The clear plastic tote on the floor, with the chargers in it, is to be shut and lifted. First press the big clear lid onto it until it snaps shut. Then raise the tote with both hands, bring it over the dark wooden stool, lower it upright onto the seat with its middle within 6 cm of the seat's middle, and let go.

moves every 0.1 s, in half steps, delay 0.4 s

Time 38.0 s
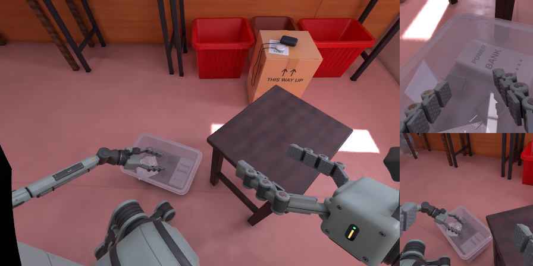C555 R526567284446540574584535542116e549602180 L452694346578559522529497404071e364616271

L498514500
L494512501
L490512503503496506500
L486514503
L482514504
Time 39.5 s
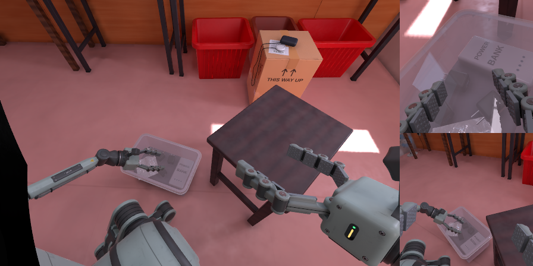C555 R526567284446540574584535542116e549602180 L450694347576560524531499405069e363615270

hold
L500510500500500502500
L500518500500502504500
L498524498
L498528496
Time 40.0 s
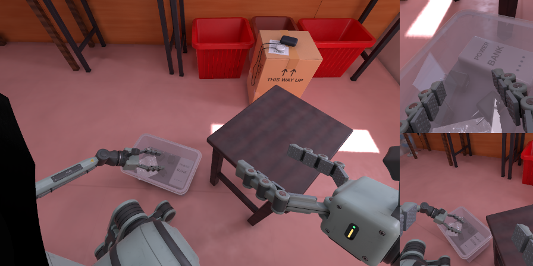C555 R526567284446540574584536542116e549602180 L450694347576560524531499405069e363615270

hold
hold
R496510504494506501500 L492506499501498506510
R493522509486512501494 L483486506501496506505
R489530511482516504500 L454476521496488504500
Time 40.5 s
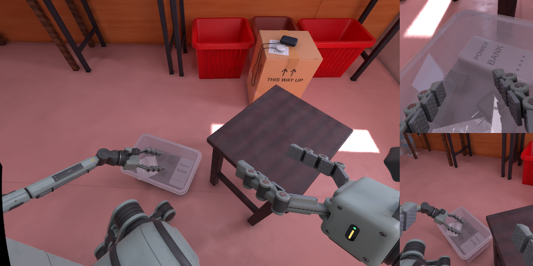C555 R526567284446540574584535542116e549602180 L451695347576560523530499405071e364615271

R487536511478520504489 L429470534492476503509
R485542514476522505500 L419482535490470501500
R483544514476524505492 L425492534488466499500
R481546514476524505500 L435502529486466499500e487488487
R482548516478524504493 L447502528486466499504
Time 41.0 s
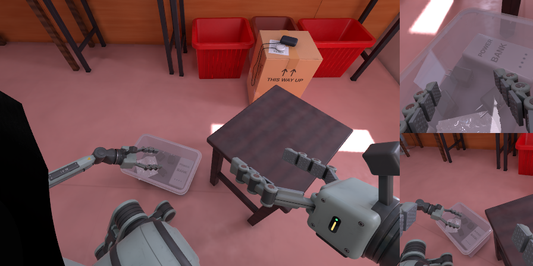C555 R524571286451546574586540532115e550602179 L446692349574562526534498406078e359613271

R480550516480526504500 L456504521484466498500
R478552516480528504493 L464502520486466497500
R476554517483528506500 L469504515483468496500
R476558519485528508492 L475506513481468494500
R474562519485528508500 L481506510481468494500
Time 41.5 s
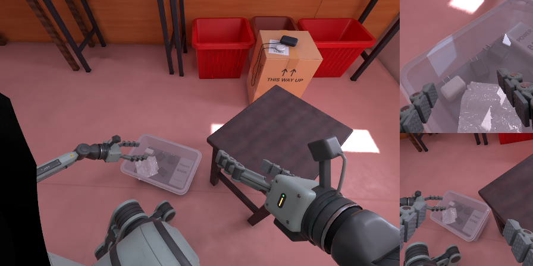C555 R520583290465560572588548502095e550602182 L427690358564566539561487422083e353607268

R472566519487530507490 L485504510481470494504
R470568519489530507500 L487506509481470494500
R470572521489530507488 L489506507481470492506
R470576521491530509500e439544510 L491506507481470490500
R470582521493532511486e432544501 L493506507479470490500
